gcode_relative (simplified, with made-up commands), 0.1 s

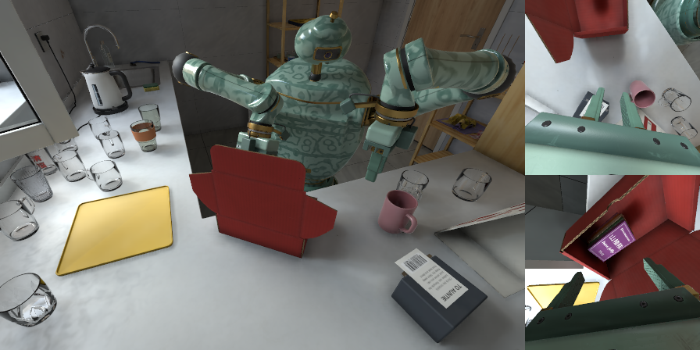R 558 -66 941, 43 -3 -90, 35 93 14, 106. L 549 228 1046, 0 0 -100, -95 30 1, 30. Base. Camera 1037 170 1369, -73 -31 -61, -38 92 -1

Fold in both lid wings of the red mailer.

T1 G91 G1 X-1.4 Y-7.2 Z10.9 A2.1 B3.3 C-6.7 S106.0
